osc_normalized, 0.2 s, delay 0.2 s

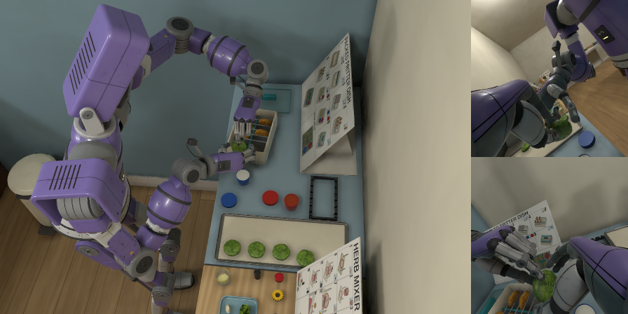R 379 158 159, 19 85 -50, 98 -21 1, 63, tips 15 7 125, 24 85 125, 6 86 126, -10 40 66. L 383 177 178, -11 -49 -87, 19 84 -50, 2, tips 15 -35 124, 16 -59 125, 7 -43 70, -10 -41 62. Base. Camera 512 -770 1395, -9 58 -81, 100 5 -8

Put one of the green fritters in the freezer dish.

[-0.020, -0.077, 0.015, 0.000, 0.000, 0.000, -0.30, 0.000, 0.000, 0.000, 0.000, 0.000, 0.000, 0.000, 0.000, 0.000, 0.000, 0.000, 0.000, -0.002, 0.017, 0.058, 0.000, 0.000, 0.000, 1.00, 0.000, 0.000, 0.000, 0.000, 0.000, 0.000, 0.000, 0.000, 0.000, 0.000, 0.000, 0.000, 0.000, 0.000, 0.000]
